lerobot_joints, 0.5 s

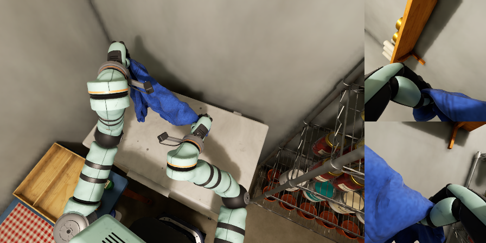R joints 89 13 -21 108 68 -156 142, 549 2 405, 59 35 -73, 78 -47 40, 0, tips 13 32 106, 17 42 105, 7 41 106. L joints 111 32 -12 83 62 -165 98, 562 236 583, 51 36 -78, -65 -43 -63, 0, tips 11 -30 105, 18 -41 105, 4 -42 106. Torso joints 197. Base. Camera 262 -120 966, 40 27 -88, 42 -90 -8
{"right_j1.pos": 89.3, "right_j2.pos": 12.8, "right_j3.pos": -21.3, "right_j4.pos": 107.6, "right_j5.pos": 68.3, "right_j6.pos": -155.9, "right_j7.pos": 142.4, "right_grip.pos": 0, "right_thumb_x.pos": 13.0, "right_thumb_y.pos": 31.9, "right_thumb_z.pos": 105.6, "right_index_x.pos": 17.2, "right_index_y.pos": 41.7, "right_index_z.pos": 105.3, "right_middle_x.pos": 6.8, "right_middle_y.pos": 41.4, "right_middle_z.pos": 106.4, "left_j1.pos": 110.5, "left_j2.pos": 31.9, "left_j3.pos": -11.7, "left_j4.pos": 83.0, "left_j5.pos": 62.5, "left_j6.pos": -164.6, "left_j7.pos": 97.8, "left_grip.pos": 0, "left_thumb_x.pos": 11.4, "left_thumb_y.pos": -30.1, "left_thumb_z.pos": 105.4, "left_index_x.pos": 17.9, "left_index_y.pos": -41.1, "left_index_z.pos": 105.2, "left_middle_x.pos": 4.4, "left_middle_y.pos": -42.2, "left_middle_z.pos": 106.3, "t1.pos": 196.7, "forward.pos": 0.0, "left.pos": 0.0, "turn_left.pos": 0.0}

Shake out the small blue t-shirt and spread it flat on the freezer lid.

{"right_j1.pos": 94.6, "right_j2.pos": 20.5, "right_j3.pos": -16.5, "right_j4.pos": 107.1, "right_j5.pos": 83.3, "right_j6.pos": -163.2, "right_j7.pos": 132.2, "right_grip.pos": 0, "right_thumb_x.pos": 15.4, "right_thumb_y.pos": 55.4, "right_thumb_z.pos": 96.1, "right_index_x.pos": 16.1, "right_index_y.pos": 27.9, "right_index_z.pos": 98.7, "right_middle_x.pos": 4.4, "right_middle_y.pos": 32.3, "right_middle_z.pos": 101.6, "left_j1.pos": 103.1, "left_j2.pos": 25.1, "left_j3.pos": 3.0, "left_j4.pos": 95.4, "left_j5.pos": 63.6, "left_j6.pos": -165.0, "left_j7.pos": 86.1, "left_grip.pos": 1, "left_thumb_x.pos": 15.1, "left_thumb_y.pos": -55.0, "left_thumb_z.pos": 95.5, "left_index_x.pos": 16.2, "left_index_y.pos": -26.1, "left_index_z.pos": 98.5, "left_middle_x.pos": 4.2, "left_middle_y.pos": -33.9, "left_middle_z.pos": 101.9, "t1.pos": 197.0, "forward.pos": 0.0, "left.pos": 0.0, "turn_left.pos": 0.0}
